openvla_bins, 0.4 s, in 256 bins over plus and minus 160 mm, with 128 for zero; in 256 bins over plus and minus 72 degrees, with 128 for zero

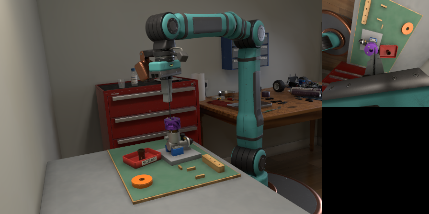R 22 -29 885, 8 98 21, -62 21 -76, 2. Camera 372, -8 -98 -20

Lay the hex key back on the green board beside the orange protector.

128 125 127 128 128 128 1
